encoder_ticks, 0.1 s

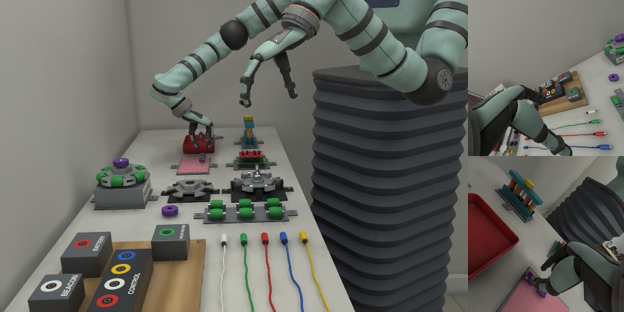R joints 41 42 -56 52 129 -114 -104, 385 -326 49, 0 0 -100, -88 48 0, 8, tips 13 24 104, 13 53 105, 5 37 62. L joints 31 11 -1 105 48 -120 52, 520 213 281, 0 0 -100, -100 0 0, 81, tips 13 10 103, 18 -89 104, 3 -90 105. Torso joints 401. Base. Camera 955 832 409, -48 -83 -29, -86 51 -3
2514,2521,1412,2637,3515,755,860,8,13,24,104,13,53,105,5,37,62,2401,2172,2041,3243,2598,681,2644,81,13,10,103,18,-89,104,3,-90,105,401,0,0,2048

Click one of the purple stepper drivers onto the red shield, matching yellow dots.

2514,2513,1412,2623,3509,759,852,12,13,22,104,13,56,105,5,37,62,2401,2172,2041,3243,2598,681,2644,81,13,10,103,18,-89,104,3,-90,105,401,0,0,2048
